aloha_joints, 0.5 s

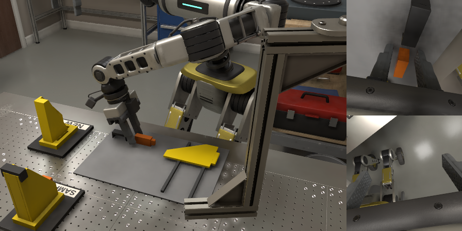R joints -8 127 26 111 -50 90 -148, 345 -313 1119, 0 0 -100, 0 -100 0, 110. L joints 93 2 -116 81 -80 85 6, 403 30 825, -12 32 -94, -94 -34 0, 34. Torso joints 380. Base. Camera 959 661 1422, -64 -55 -53, -66 75 0
[1.625, 0.033, -2.025, 1.415, -1.396, 1.478, 0.105, 0.31, -0.138, 2.218, 0.460, 1.938, -0.878, 1.569, -2.576, 1.00, 0.380, 0.000, 0.000, 0.000]

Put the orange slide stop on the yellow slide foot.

[1.622, 0.035, -2.027, 1.416, -1.399, 1.475, 0.106, 0.00, -0.138, 2.218, 0.460, 1.938, -0.878, 1.569, -2.576, 1.00, 0.380, 0.000, 0.000, 0.000]
